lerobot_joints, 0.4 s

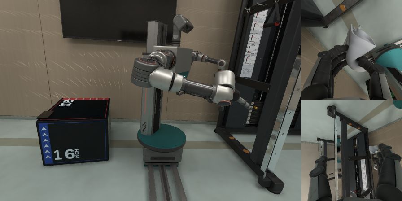R joints 70 77 -84 108 -46 47 18, 504 -248 714, 19 80 -57, -97 23 0, 126, tips 0 -76 145, 23 74 147, 0 74 147, -23 74 147. L joints 69 105 -78 113 -88 80 -81, 331 546 644, 0 0 -100, 0 -100 0, 16, tips 0 16 145, 23 -16 147, 0 -18 147, -23 -15 147. Torso joints 384. Base. Camera 520 -1150 944, -47 83 -29, 86 51 6
{"right_j1.pos": 69.8, "right_j2.pos": 76.7, "right_j3.pos": -83.5, "right_j4.pos": 107.6, "right_j5.pos": -46.1, "right_j6.pos": 47.3, "right_j7.pos": 18.5, "right_grip.pos": 100, "right_thumb_x.pos": 0.0, "right_thumb_y.pos": -75.5, "right_thumb_z.pos": 145.0, "right_index_x.pos": 23.0, "right_index_y.pos": 73.8, "right_index_z.pos": 146.7, "right_middle_x.pos": 0.0, "right_middle_y.pos": 73.8, "right_middle_z.pos": 146.7, "right_ring_x.pos": -23.0, "right_ring_y.pos": 73.8, "right_ring_z.pos": 146.7, "left_j1.pos": 69.2, "left_j2.pos": 104.6, "left_j3.pos": -77.8, "left_j4.pos": 113.1, "left_j5.pos": -88.4, "left_j6.pos": 80.4, "left_j7.pos": -81.2, "left_grip.pos": 13, "left_thumb_x.pos": 0.0, "left_thumb_y.pos": 16.2, "left_thumb_z.pos": 145.2, "left_index_x.pos": 23.0, "left_index_y.pos": -15.6, "left_index_z.pos": 146.9, "left_middle_x.pos": 0.0, "left_middle_y.pos": -17.9, "left_middle_z.pos": 147.2, "left_ring_x.pos": -23.0, "left_ring_y.pos": -15.0, "left_ring_z.pos": 146.9, "t1.pos": 383.5, "forward.pos": 0.0, "left.pos": 0.0, "turn_left.pos": 0.0}

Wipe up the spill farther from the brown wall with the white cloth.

{"right_j1.pos": 69.9, "right_j2.pos": 76.5, "right_j3.pos": -83.5, "right_j4.pos": 107.5, "right_j5.pos": -46.1, "right_j6.pos": 47.4, "right_j7.pos": 18.5, "right_grip.pos": 100, "right_thumb_x.pos": 0.0, "right_thumb_y.pos": -75.3, "right_thumb_z.pos": 145.1, "right_index_x.pos": 23.0, "right_index_y.pos": 73.6, "right_index_z.pos": 146.8, "right_middle_x.pos": 0.0, "right_middle_y.pos": 73.6, "right_middle_z.pos": 146.8, "right_ring_x.pos": -23.0, "right_ring_y.pos": 73.6, "right_ring_z.pos": 146.8, "left_j1.pos": 69.2, "left_j2.pos": 104.6, "left_j3.pos": -77.8, "left_j4.pos": 113.1, "left_j5.pos": -88.4, "left_j6.pos": 80.3, "left_j7.pos": -81.3, "left_grip.pos": 1, "left_thumb_x.pos": 0.0, "left_thumb_y.pos": 13.6, "left_thumb_z.pos": 144.3, "left_index_x.pos": 23.0, "left_index_y.pos": -13.7, "left_index_z.pos": 145.7, "left_middle_x.pos": 0.0, "left_middle_y.pos": -15.0, "left_middle_z.pos": 146.3, "left_ring_x.pos": -23.0, "left_ring_y.pos": -14.4, "left_ring_z.pos": 146.8, "t1.pos": 383.5, "forward.pos": 0.4, "left.pos": 0.7, "turn_left.pos": -7.8}
